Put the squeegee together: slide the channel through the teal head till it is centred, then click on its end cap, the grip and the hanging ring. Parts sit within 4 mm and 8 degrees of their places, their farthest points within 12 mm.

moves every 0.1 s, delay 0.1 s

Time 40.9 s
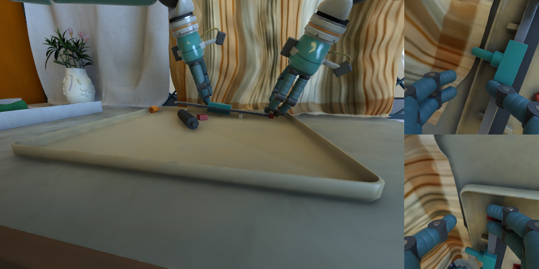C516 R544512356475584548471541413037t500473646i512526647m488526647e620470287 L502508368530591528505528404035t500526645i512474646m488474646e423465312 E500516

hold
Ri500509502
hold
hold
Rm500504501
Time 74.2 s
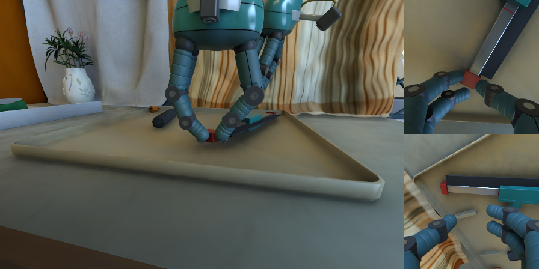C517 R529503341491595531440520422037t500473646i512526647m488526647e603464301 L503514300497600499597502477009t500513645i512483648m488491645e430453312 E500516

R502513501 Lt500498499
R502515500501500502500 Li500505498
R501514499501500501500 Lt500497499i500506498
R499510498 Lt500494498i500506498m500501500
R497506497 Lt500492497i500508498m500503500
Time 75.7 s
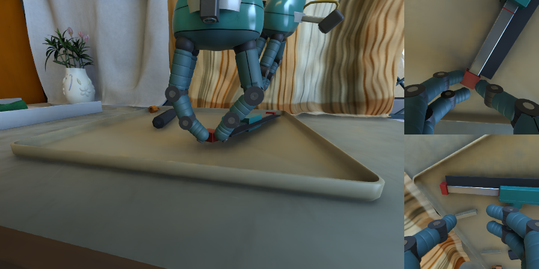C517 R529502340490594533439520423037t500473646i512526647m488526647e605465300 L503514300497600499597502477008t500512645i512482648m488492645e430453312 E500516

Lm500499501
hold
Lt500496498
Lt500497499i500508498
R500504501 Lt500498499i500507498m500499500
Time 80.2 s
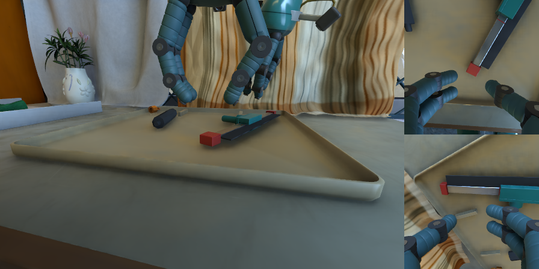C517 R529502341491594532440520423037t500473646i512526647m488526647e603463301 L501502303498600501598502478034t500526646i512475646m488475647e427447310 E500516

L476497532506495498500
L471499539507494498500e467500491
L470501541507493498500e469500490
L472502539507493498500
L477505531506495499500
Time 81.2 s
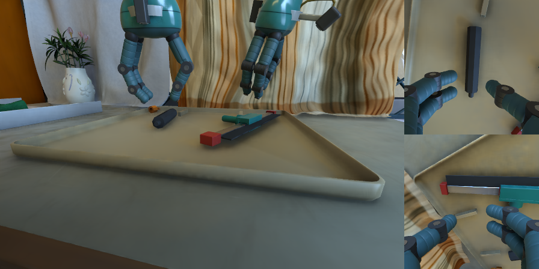C517 R529502341491594532440520423037t500473646i512526647m488526647e603463301 L481506330501599517600500493035t500526646i512474646m488474647e407451304 E500516

hold
hold
hold
L500503500
L500506500501500500500
L500511499
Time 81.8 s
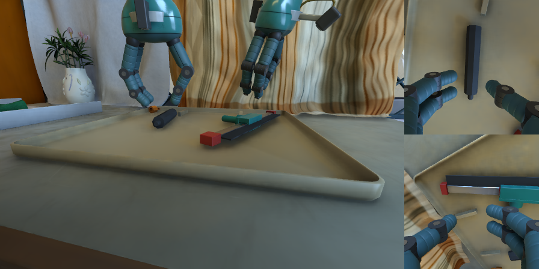C517 R529502341491594532440520423037t500473646i512526647m488526647e603463301 L481508330501598518600500493035t500526646i512474646m488474647e407452305 E500516

L500516499t500495500i500504500m500505500
L500517500t500487500i500512500m500512500
L500515500m500512500
L500510500t500494500i500505500m500506500
L499506500i500502500
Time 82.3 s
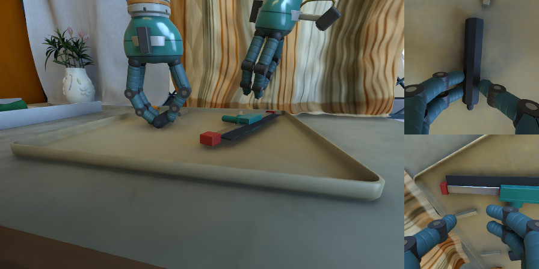C517 R529502341491594532440520423037t500473646i512526647m488526647e603463301 L482514330502598518600500493017t500517646i512483647m488482648e407455305 E500516

Lt500489496i500506498m500509497
Lt500481491i500513495m500515494
Lt500478489i500515494m500518492
Lt500479490m500517493
Lm500518493
Lt500478490i500516494
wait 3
R500499495501500500500 L499500500
R499498488 L499496500
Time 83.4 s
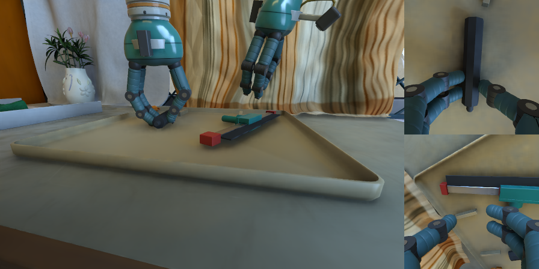C517 R529502340491594532440521423037t500473646i512526647m488526647e603463301 L482515330502598518600500493015t500516645i512484646m488483647e407456305 E500516

R498499481502500501500 L500488500
R498501478503501502500 L500482500500501500500
R499506481 L501480501500505500500e499487497
R498511486501500501500 L501482503500510500500
R499514492 L503488506500517500500
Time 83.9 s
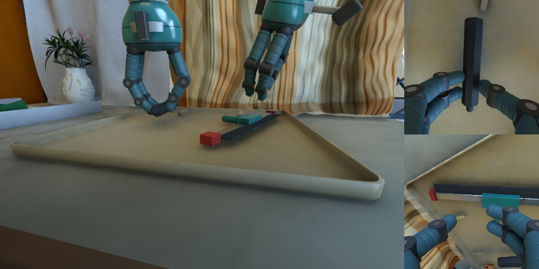C517 R528503331490593536439522424037t500473646i512526647m488526647e606464299 L482508330502598518599500487015t500516645i512484646m488483647e407451304 E500516

R500515498 L504494507500524500500
R500514500 L504498508500528500500
R500511500 L504499509500529500500
R500507500 L504500509500530500500
R500505500 L505500509500530500500
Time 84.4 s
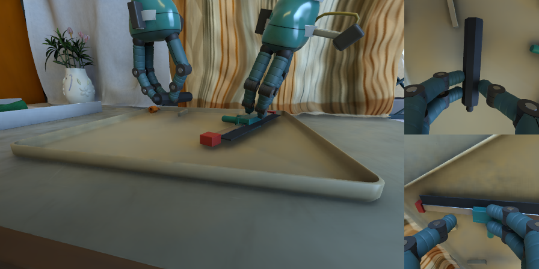C517 R528510330489593536439522424036t500473646i512526647m488526646e607468299 L484505334510598515583500444015t500516645i512484646m488483647e406453304 E500516

L505500510500530500500
R500504501 L505500510500530500500
L505501510500531500500e505504503
L505501510500531500500e507504504
Rm500503502e500498500 L505500510500530500500e508503505
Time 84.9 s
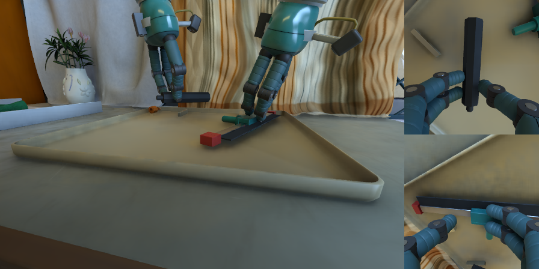C517 R527511330489593536439522424035t500473646i512526647m488524646e607468299 L487505339516598507539500408015t500516645i512484646m488483647e409456306 E500516

L505499510500530500500
Rm500504502 L505499510500530500500
Rm500504502 L505501510500530500500
Rm500505502 L505501510500531500500
L505501510500531500500
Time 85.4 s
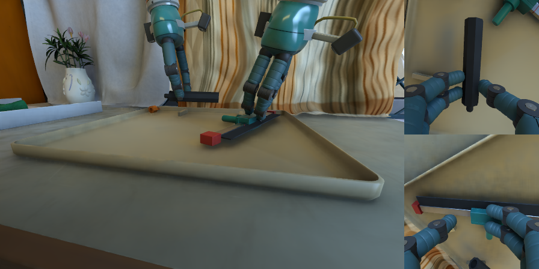C516 R527510330489593536439522424035t500473646i512526647m488524646e607467299 L489505344517598497484500401015t500516645i512484646m488483647e416459309 E500516

Rm500506502 L505501509500529500500
L505502508500526500500
Rm500507503 L504506506500520500500
L503510504500514500500
L503514502501508500500
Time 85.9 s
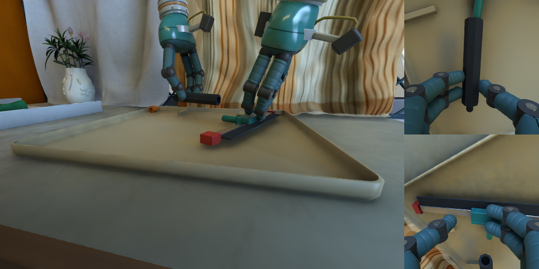C517 R527510330489593536439522424035t500473646i512526647m488524646e607467299 L492507348514598489442499419015t500516645i512484646m488483647e423461312 E500516

Rm500508502 L502516500
L502515499
L501512499
R501504500m500509502 L501508500
L500504500t500479490i500515494m500519492
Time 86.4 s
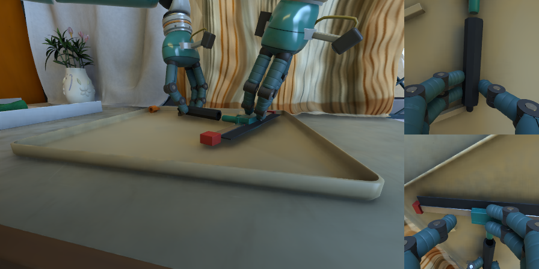C517 R527510330489593536439522424036t500473646i512526647m488525646e607467299 L493514348514598489438500422015t500516645i512484646m488483647e423465312 E500516

hold
Rm500509502
hold
Rm500510502
hold
L501501500499501500500
hold
Rm500510503 L502500500500500500500
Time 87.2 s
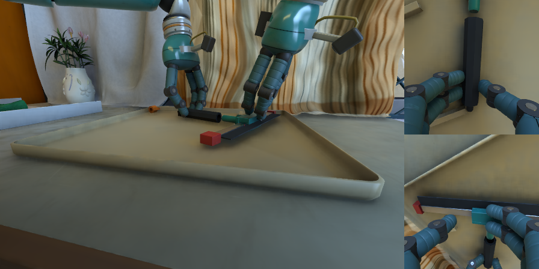C517 R527510330489593536439522424036t500473646i512526647m488525646e607467299 L493515348514598488437500422015t500516645i512484646m488483647e424465312 E500516

Rm500511503 L503500499
L503500498
L503500498
L504500498
L504500498
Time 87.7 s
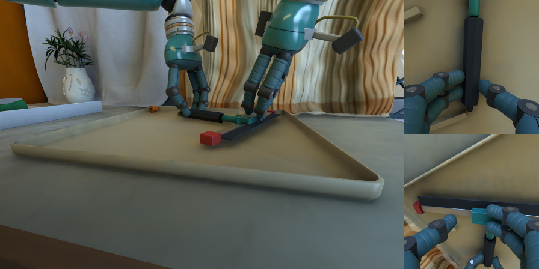C517 R527510330489592536439522424036t500473646i512526647m488525646e607467299 L494515347514598489438500422015t500516645i512484646m488483647e425465312 E500516

L503500498
Rm500512502 L502500498
hold
hold
hold
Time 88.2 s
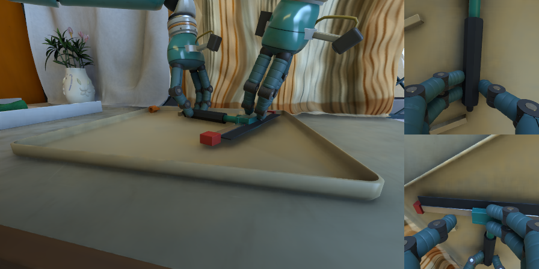C517 R527510330489592536439522424036t500473646i512526647m488526646e607467299 L496515346514598489438500422015t500516645i512484646m488483647e425465312 E500516

L502500499
R500505500 L504501498
R500506500 L506501495
R500507499m500512503 L508500493e502497500
R500508500 L510500492e505497501
R499508501 L510501492499499500500e505499501
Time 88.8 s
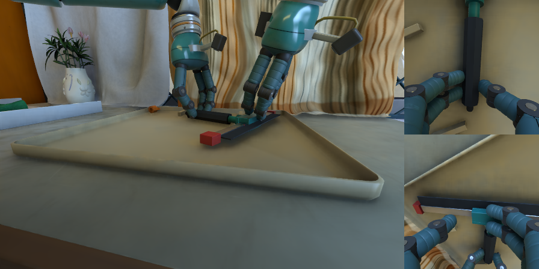C516 R527510330488592536439522424036t500473646i512526647m488525646e607467299 L498515343514598489438500422015t500516645i512484646m488483647e426464313 E500516

Rm500513503 L509501493
R498508502 L507500495
R497508503m500514504 L509500494
R497508504m500515504 L510500493
R496508504 L510500493
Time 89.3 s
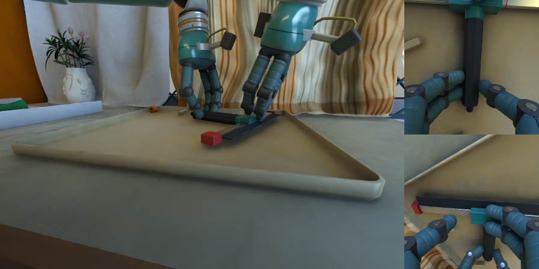C516 R527510330489593535439522424035t500473646i512525646m488524645e607467299 L501515341513599489439499421015t500516645i512484646m488483647e428464313 E500516

Rm500516505 Lt500478490i500516494
R497508504i500502501 L506501496
R498508503m500517505 L504501497
R500508502m500518505 L502501499
R501508501 L500501501
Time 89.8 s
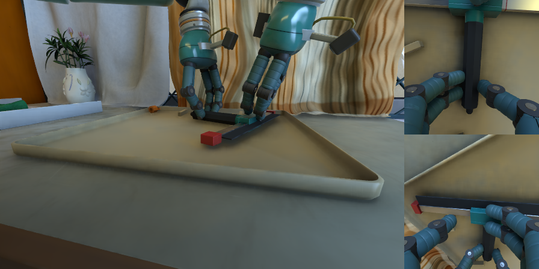C516 R527510330489593536439522423035t500473646i512525646m488524646e607467299 L501514341513598489439499421015t500515645i512484646m488483647e428464313 E500516

Rm500518504 L498501502
R501509500m500518504 L497501503500500499500
hold
R501509499i500501500m500519503 L497501503
hold
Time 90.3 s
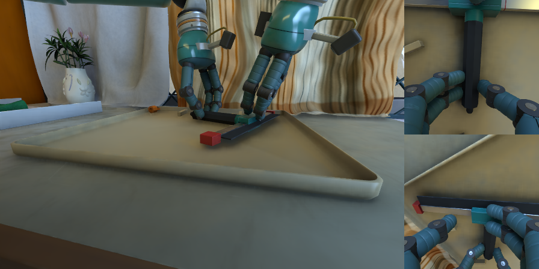C516 R527510330488592537439522424036t500473646i512526647m488525647e607467299 L501514341515598488438500421015t500515645i512484646m488483647e427465313 E500516

hold
Lt500489496i500508498m500509497
Lt500500499i500501500m500501500
Rm500519503 Lt500501500i500499500m500499500
Lt500502500i500497500m500498500
Rm500520503 Lt500503500i500496500m500496500
Lt500503500
Lt500503500
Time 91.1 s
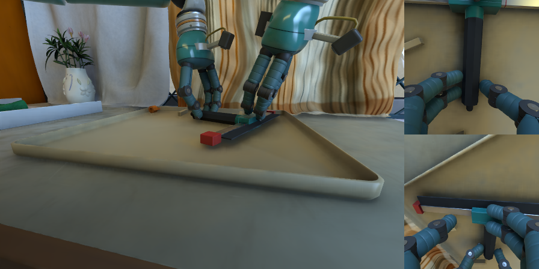C516 R527510330488592537438522424036t500473646i512526647m488525646e607467299 L500515342515598488438500421022t500519645i512480647m488479648e427465313 E500516

Lm500500499
Lt500502500
hold
Ri500500499m500521503 L500499501
L500496501
L501491501t500503500i500497500m500497500
L501486500
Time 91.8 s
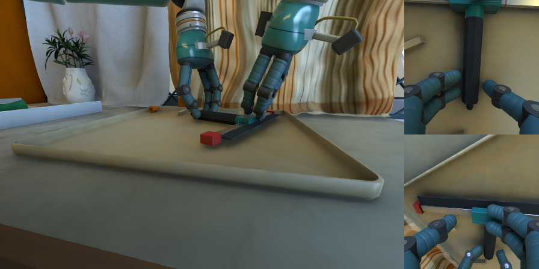C516 R527510330488592537438522424036t500473646i512526646m488525647e607467299 L500513342515598489438500421026t500522646i512479647m488479647e427463313 E500516

Ri500500501 L500482500
L499480501
Rm500521503 L499481502t500503500i500497500m500497500
L499485502t500503500i500497500
Ri500499500 L494490506501499501500
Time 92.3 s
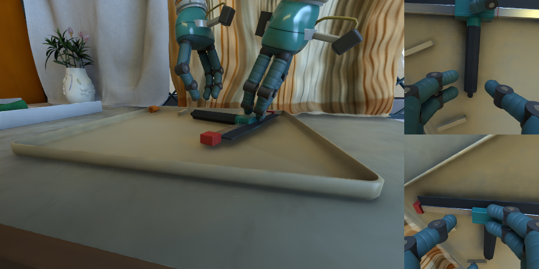C516 R527510330488592537438522424037t500473646i512527647m488526647e607467299 L500504342515598489438500421034t500526646i512475647m488475647e428459312 E500516

L486493512502497503500
Rm500522503 L476496519502495505500
L468498526503494506500
L462499532504493506500
L460500534505492507500
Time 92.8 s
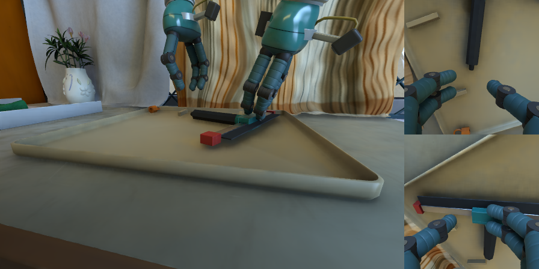C516 R527510330488592537438522424037t500473646i512526647m488526647e607467299 L488500352508599494445499417037t500528646i512473647m488473647e424456311 E500516

L461501533505492507500
L464503530505493507500
L471506524504494506500
L480510517502496504500
Ri500499500 L489511510501498502500
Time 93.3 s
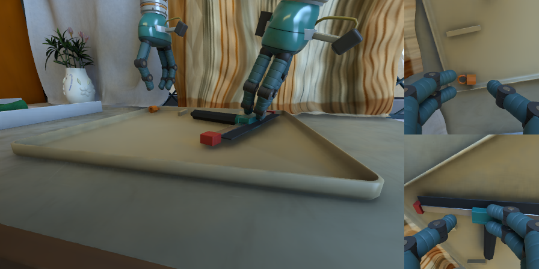C516 R527510330488592537438522424036t500473646i512526647m488526647e607467299 L470502367497600502456500410037t500528646i512473647m488473647e422455311 E500516

L496511504501499501500
Rm500523503 L499508502
Ri500498500 L500505501
hold
Rm500523502 L500502500
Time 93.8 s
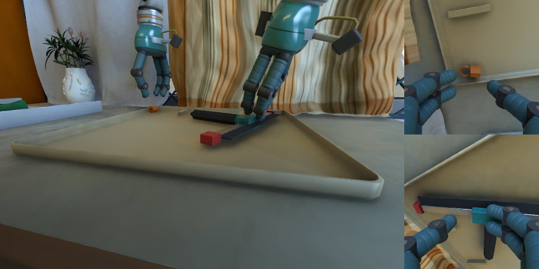C516 R527510330488592537438522424036t500473646i512526647m488526647e607467299 L468506369496600503458501409037t500528646i512473647m488473647e422457311 E500516

hold
hold
hold
L500503501
Ri500499499m500523503 L500506500
L500512500
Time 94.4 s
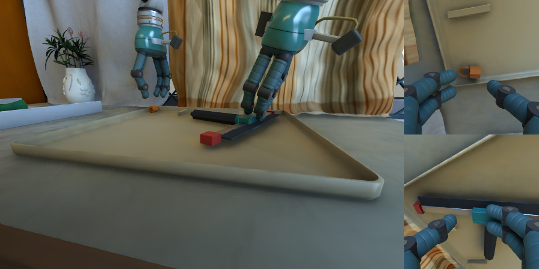C516 R527510330488592537438522424036t500473646i512526647m488526646e607467299 L468507369496600503458501409037t500528646i512473647m488473647e421458311 E500516

Ri500500499 L500516500t500496500i500505500m500504500
Ri500501500 L500518501t500495500m500505500
L500516501t500495500i500505500m500505500
Ri500501501 L500511500t500495500i500505500m500505500e499501500
L501506500t500496499i500503499m500503499
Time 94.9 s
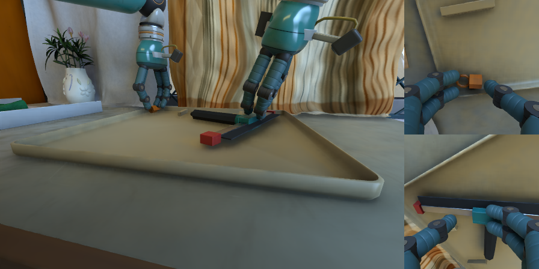C516 R527510330488592537438522424036t500473646i512526646m488526646e607467299 L468515368496600503458500409028t500523646i512478647m488478647e421461311 E500516

Lt500489496i500509497m500509497
L500502501t500494498i500505499m500505499
Lt500496499m500503499
Li500502500m500502500
Rm500522504
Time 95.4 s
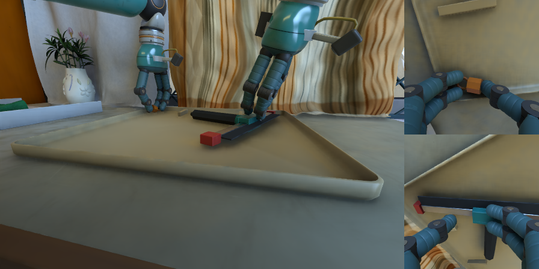C516 R527510330488592537438522425037t500473646i512526646m488526646e607467299 L468515368496600503458501409020t500519645i512482646m488481646e421461311 E500516

hold
hold
L500502499500498500500
L500502498500495500500
L501502496500491500500i500503499m500504499
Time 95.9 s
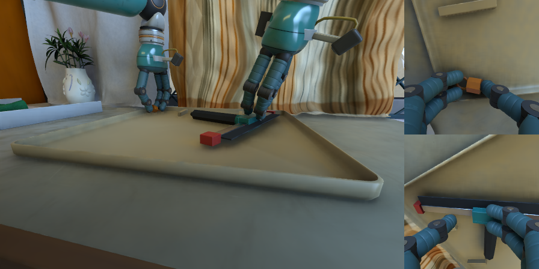C516 R527510330488592537438522424037t500473646i512526647m488526647e607467299 L468515368496600503461501408020t500519645i512481646m488481646e420461311 E500516

Ri500501500 L502502493499487500500i500504499
L502502491499482500500
L502502490500480500500
L502502489500479500500
L502502489499479500500
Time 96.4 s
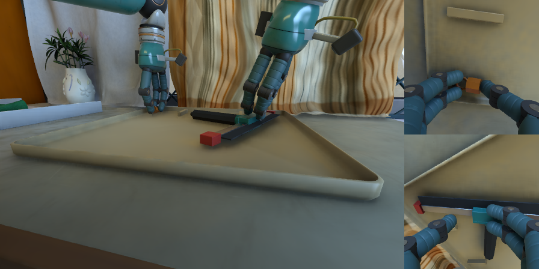C516 R527510330488592537438522424037t500473646i512526647m488526647e607467299 L469515363495600502491501400020t500518645i512482646m488481646e418460310 E500516

L502502490499478500500
L501502490500478500500
L501502490500479500500
L502502490499480500500
L502502491499483500500
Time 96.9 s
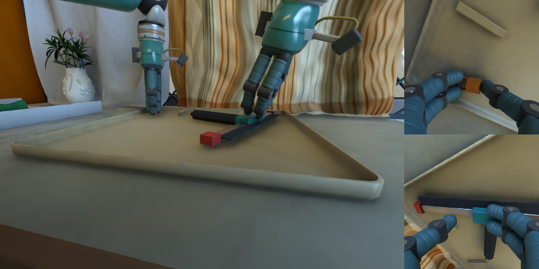C516 R527510330488592537438522424037t500473646i512526647m488526647e607467299 L470515358495600500530501404020t500518645i512482646m488481646e416460310 E500516

Rm500522503 L501502493500488500500
L500501496500493500500
L500501499499496500500
Ri500499500
Lt500498500
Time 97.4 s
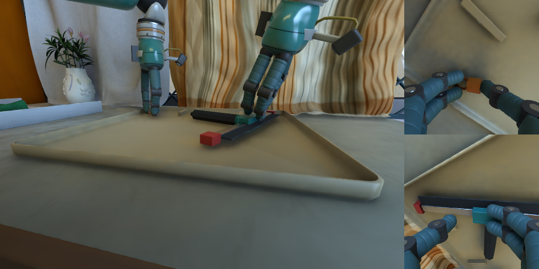C516 R527510330488592537438522424037t500473646i512526647m488526647e607467299 L470515356495600498542501409020t500518645i512482646m488481646e415460309 E500516

L500502500t500497500
Lm500504499
Lt500497499i500503499m500503499
Lt500499500i500501500m500501500
Lt500501500i500499500m500499500
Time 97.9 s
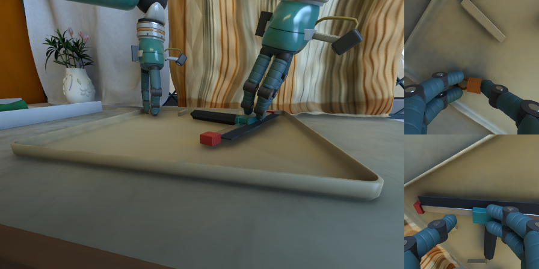C516 R527510330488592537438522424036t500473646i512526647m488526647e607467299 L470515356495600498542501409020t500519645i512482646m488481646e415460309 E500516

Lt500503500i500498500m500498500
Lt500504500i500496500m500497500
Lt500504500i500496500m500497500
Lm500497500
Li500498500m500499500
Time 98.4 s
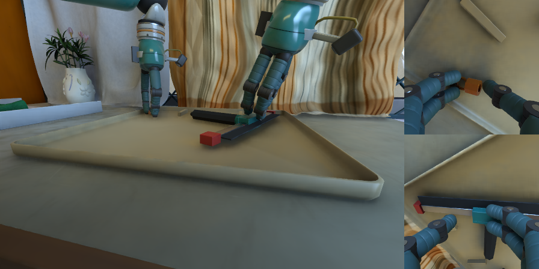C516 R527510330488592537438522424036t500473646i512526647m488526647e607467299 L470516356495600498542500409029t500523645i512478647m488477646e415461309 E500516

L500500501t500501500i500498500m500499500
L500498501t500501500
L500495501t500504500i500496500m500496500
L500489501
L500485501
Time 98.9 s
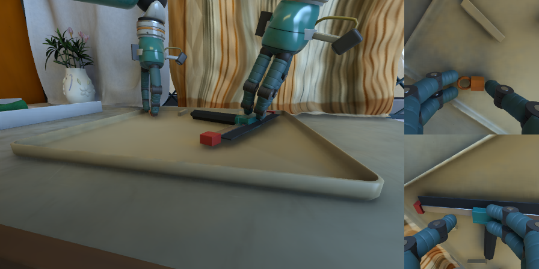C516 R527510330488592537438522424036t500473646i512526647m488526647e607467299 L470513356495600498542500409035t500527645i512474647m488474646e416459309 E500516

L500481500
L500480500t500498500i500503500m500503500
L500481501501498500500t500495499i500504499m500504499
L500483501502495500500t500498500i500503500m500503500
L500488500504489499500t500494498i500505499m500505499
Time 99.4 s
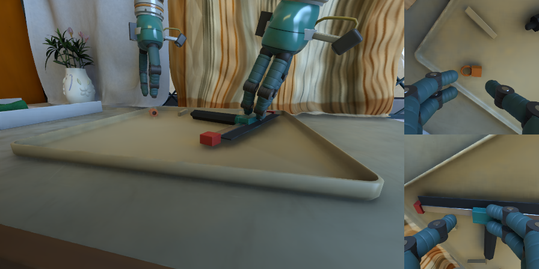C516 R527510330488592537438522424036t500473646i512526647m488526647e607467299 L470503356495600500545502411031t500524645i512476646m488476646e416455309 E500516

L501492500507483499500t500501500i500499500m500499500
L501496499510476498500t500501501i500499501m500499501
L501499499512470497500i500498501e488494494
L500501499512468497500
Ri500501500 L500501500512468497500
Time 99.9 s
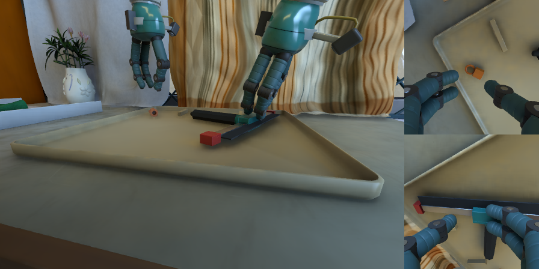C516 R527510330488592537438522424036t500473646i512525647m488526647e607467299 L471501355496599516580513441032t500525646i512476647m488476647e410452306 E500516

L501501500513468497500
Rm500521502 L502501499513468498500
L502501499512468498500
L502502500512470497500
Rm500521503 L501505500510475498500
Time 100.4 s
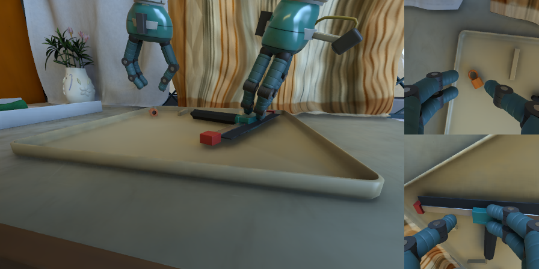C516 R527510330488592537438522424037t500473646i512526646m488527646e607467299 L471501355485593534599516499032t500525646i512476647m488476647e411451306 E500516

L501509500507482498500
R501509499 L501511500504489499500
L500511500502495500500
L500508500
L500505501
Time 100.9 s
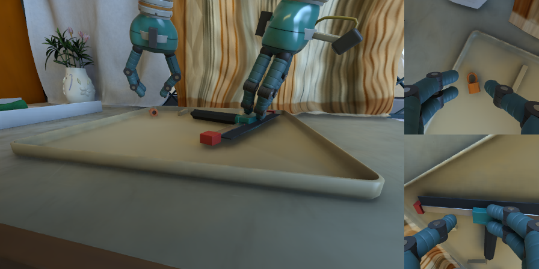C516 R527510330488592537438522424037t500473646i512526646m488527646e607467299 L471505355480590538597514519032t500525646i512476647m488476647e413453307 E500516

L500502501
hold
hold
Ri500499501m500520504 L500503500
L500507500499501500500e500499500
Ri500499500 L500512500499502500500
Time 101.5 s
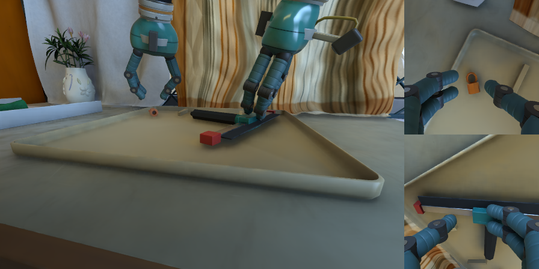C516 R527510330488592537438522424037t500473646i512526647m488527647e607467299 L471507355480591537597514518032t500525646i512476647m488476647e413453307 E500516

L500516500500503499500
L500518500
L500516501500502500500t500495500i500505500m500505500
L501512500t500488500i500513500m500513500
L500507500500501500500t500488500i500513500m500513500
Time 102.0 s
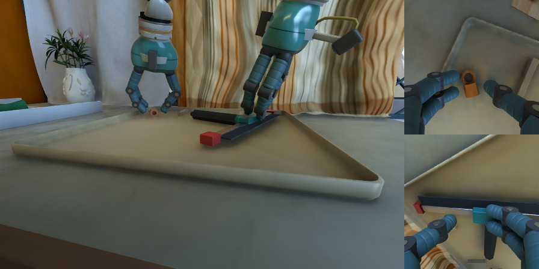C516 R527510330488592537438522424036t500473646i512525647m488527647e608467299 L471515355482591538598514514022t500520646i512481647m488480647e412457308 E500516

Ri500501500 L500503501t500492498i500506498m500507498
Lt500483492i500513494m500514494
L500503501t500474486i500521490m500521490
Li500522490
Rm500519503 Lt500475486i500524488m500523489
